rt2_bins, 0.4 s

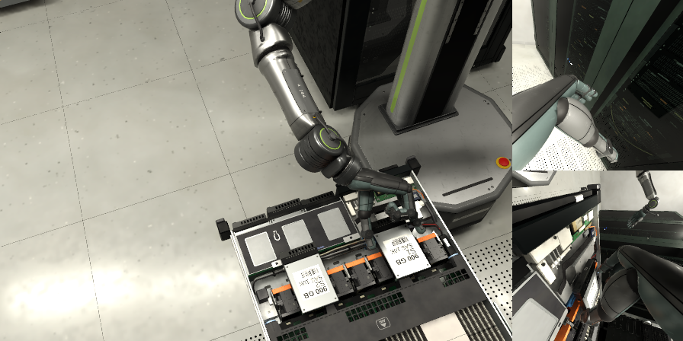R 465 -499 785, 81 -1 -59, 0 100 -1, 64, tips 18 -1 148, 18 111 151, 7 52 88, -12 48 79, -25 46 71. L 647 314 882, 69 -41 -60, -42 -90 14, 114, tips 18 13 147, 25 -124 148, 5 -124 149, -15 -125 145, -33 -123 122. Camera 781 -861 1741, -50 13 -86, 32 94 -5

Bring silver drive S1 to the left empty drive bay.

0 131 128 121 128 128 128 115 128 128 127 128 127 128 128 128 129 128 128 128 127 128 128 128 128 128 128 128 128 0 128 128 128 128 128 128 128 128 128 128 128 128 128 128 128
